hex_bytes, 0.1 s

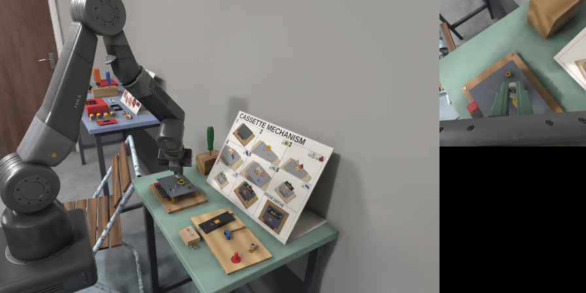R -142 520 972, 1 84 54, 100 0 -2, 10. Camera 607, 1 40 92, 100 -2 0

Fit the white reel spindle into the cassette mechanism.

80C807803800800800EFD
